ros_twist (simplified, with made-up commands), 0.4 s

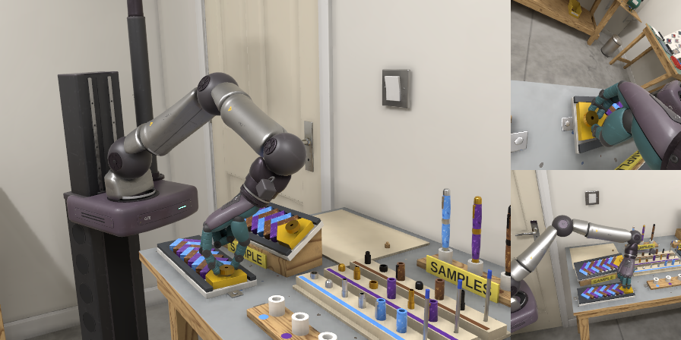R 582 -185 904, 0 -1 -100, -82 -58 1, 13, tips 5 33 122, 24 63 125, 5 60 123, -10 41 56, -22 41 51. Base. Camera 1246 -857 1295, -64 74 -22, 76 65 -4

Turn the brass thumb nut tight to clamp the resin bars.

twist: {linear: {x: 0.000, y: 0.001, z: -0.001}, angular: {x: 0.01, y: 0.01, z: -0.05}}
gripper: {position: 0.000}
thumb: {thumb_x: 0.008, thumb_y: 0.003, thumb_z: -0.001}
index: {index_x: -0.001, index_y: -0.014, index_z: -0.005}
middle: {middle_x: 0.001, middle_y: 0.001, middle_z: 0.003}
ring: {ring_x: 0.000, ring_y: 0.000, ring_z: 0.000}
little: {little_x: 0.000, little_y: 0.000, little_z: 0.000}
cmd_vel: {linear: {x: 0.000, y: 0.000}, angular: {z: 0.000}}
